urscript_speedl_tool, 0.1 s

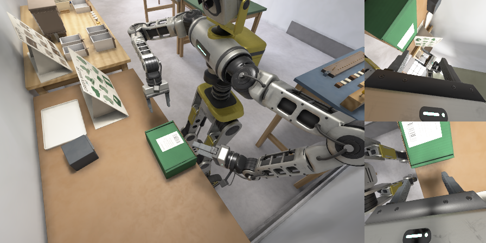R -91 639 592, 14 95 -27, -89 0 -46, 80. L 83 614 348, -85 21 48, -32 -93 -16, 80. Base. Camera 806, 2 79 62, 100 -3 0

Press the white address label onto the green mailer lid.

speedl(in_tool([-0.173, -0.004, -0.117, 0.00, 0.00, 0.00]), a=5) # right
rq_move(69) # right
speedl(in_tool([0.000, 0.000, 0.000, 0.00, 0.00, 0.00]), a=5) # left
rq_move(70) # left
set_base([0.000, 0.000, 0.00])
